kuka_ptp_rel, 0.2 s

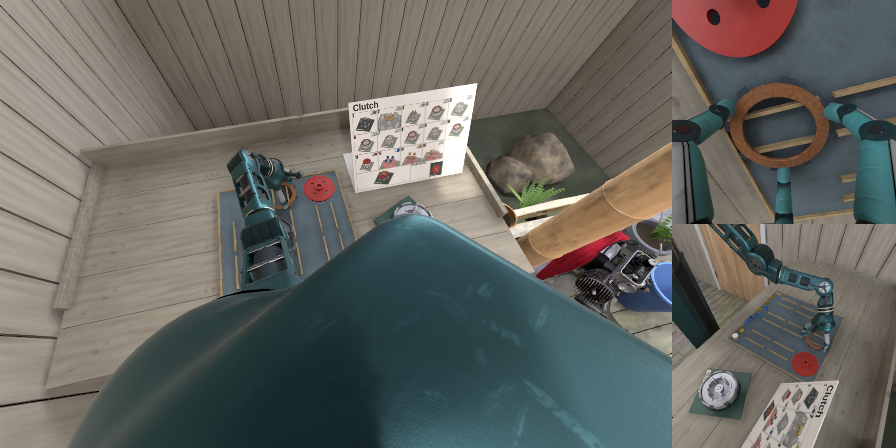R joints 30 41 46 -35 -66 -117, 532 -323 26, 0 0 -100, -11 99 0, 109, tips 0 -69 152, 51 30 153, -52 30 153. Torso joints 721. Base. Head -53 63. Camera 68 -50 776, 28 -36 -89, -79 -61 0

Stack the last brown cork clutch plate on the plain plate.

PTP_REL {A1 0.04, A2 -0.76, A3 5.13, A4 0.94, A5 -3.71, A6 -2.47}
GRIP(93.9)
